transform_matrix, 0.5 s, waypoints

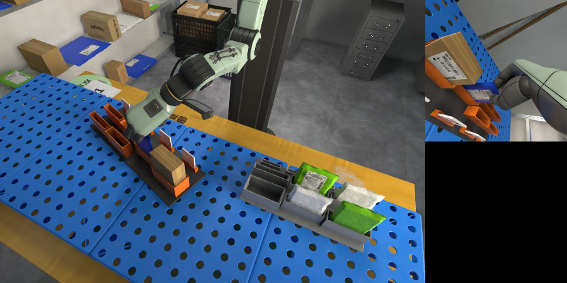R 637 -242 237, -23 -52 -82, 90 -44 2, 5, tips 20 44 148, 31 69 150, 8 69 150, -13 51 67. Camera 1048 94 774, -62 -18 -76, -29 96 1
matrix: 0.371 0.899 -0.231 0.637 0.733 -0.437 -0.522 -0.242 -0.570 0.024 -0.821 0.237; gripper: 0.005; thumb: 0.020 0.044 0.148; index: 0.031 0.069 0.150; middle: 0.008 0.069 0.150; ring: -0.013 0.051 0.067

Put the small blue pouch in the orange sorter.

matrix: 0.371 0.900 -0.231 0.637 0.734 -0.436 -0.521 -0.242 -0.569 0.024 -0.822 0.237; gripper: 0.020; thumb: 0.020 0.037 0.148; index: 0.031 0.076 0.150; middle: 0.008 0.076 0.150; ring: -0.013 0.049 0.076
